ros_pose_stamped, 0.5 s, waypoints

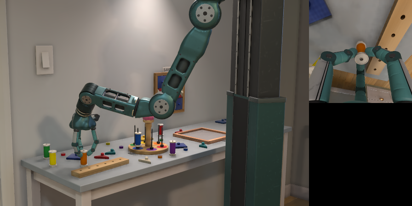R 471 -228 61, 0 0 -100, -29 96 0, 19, tips 0 -16 152, 17 10 152, -16 9 152. Base. Camera 650 1326 481, -28 -95 -15, -96 28 1
pose: {position: {x: 0.4710, y: -0.2284, z: 0.0605}, orientation: {x: -0.145, y: 0.989, z: -0.001, w: 0.001}}
gripper: {position: 0.0193}
thumb: {thumb_x: 0.0000, thumb_y: -0.0162, thumb_z: 0.1519}
index: {index_x: 0.0169, index_y: 0.0097, index_z: 0.1520}
middle: {middle_x: -0.0157, middle_y: 0.0091, middle_z: 0.1520}
base: {forward: 0.0000, left: 0.0000, turn_left: 0.000}

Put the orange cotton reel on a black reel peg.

pose: {position: {x: 0.4557, y: -0.2458, z: 0.1097}, orientation: {x: -0.120, y: 0.993, z: -0.001, w: 0.001}}
gripper: {position: 0.0048}
thumb: {thumb_x: 0.0000, thumb_y: -0.0085, thumb_z: 0.1482}
index: {index_x: 0.0065, index_y: 0.0041, index_z: 0.1470}
middle: {middle_x: -0.0056, middle_y: 0.0026, middle_z: 0.1465}
